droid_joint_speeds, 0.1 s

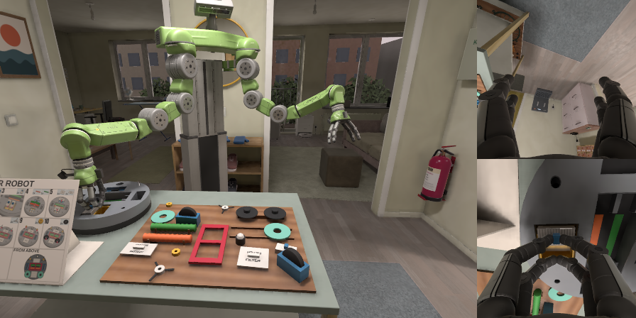R joints 70 10 49 34 143 115 -79, 251 -645 89, 3 3 -100, -87 49 -1, 7, tips 19 -11 146, 18 12 146, -18 6 144, -18 -6 144. L joints 37 11 39 69 155 129 -5, 549 456 221, 41 -14 -90, 32 95 0, 126, tips 18 74 147, 18 -74 147, -18 -74 147, -18 74 147. Torso joints 788. Base. Camera 1175 -658 506, -77 55 -31, 59 81 -1

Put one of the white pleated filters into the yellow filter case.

[0.02, 0.16, -0.28, -0.09, 0.11, -0.21, 0.11, 1.00, 0.000, 0.000, 0.000, 0.000, 0.000, 0.000, 0.000, 0.000, 0.000, 0.000, 0.000, 0.000, -0.01, 0.00, 0.00, 0.00, -0.01, 0.00, 0.00, 0.00, 0.000, 0.000, 0.000, 0.000, 0.000, 0.000, 0.000, 0.000, 0.000, 0.000, 0.000, 0.000, -0.001, 0.000, 0.000, 0.00]
